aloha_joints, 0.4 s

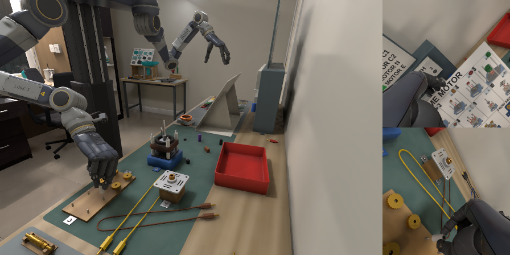R joints 96 48 -123 105 8 -46 19, 422 -305 862, 11 -32 -94, 95 31 0, 1, tips 15 36 124, 16 57 126, 7 45 63, -10 43 56, -22 42 51. L joints 103 55 -51 115 72 -98 -8, 331 447 1134, 0 0 -100, -100 0 0, 96, tips 15 12 123, 21 -106 124, 4 -106 125, -13 -107 122, -28 -104 102. Torso joints 684. Base. Camera 855 -502 1202, -53 75 -39, 81 59 2
[1.801, 0.966, -0.897, 2.006, 1.253, -1.717, -0.139, 1.00, 0.015, 0.012, 0.123, 0.021, -0.106, 0.124, 0.004, -0.106, 0.125, -0.013, -0.107, 0.122, -0.028, -0.104, 0.102, 1.673, 0.834, -2.144, 1.831, 0.145, -0.801, 0.329, 0.01, 0.015, 0.036, 0.124, 0.016, 0.057, 0.126, 0.007, 0.045, 0.063, -0.010, 0.043, 0.056, -0.022, 0.042, 0.051, 0.684, 0.000, 0.000, 0.000]

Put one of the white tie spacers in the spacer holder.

[1.801, 0.966, -0.897, 2.006, 1.253, -1.717, -0.139, 1.00, 0.015, 0.012, 0.123, 0.021, -0.106, 0.124, 0.004, -0.106, 0.125, -0.013, -0.107, 0.122, -0.028, -0.104, 0.102, 1.682, 0.792, -2.173, 1.757, 0.095, -0.744, 0.339, 0.00, 0.018, 0.047, 0.121, 0.018, 0.046, 0.122, 0.007, 0.045, 0.063, -0.010, 0.043, 0.056, -0.022, 0.042, 0.051, 0.684, 0.000, 0.000, 0.000]
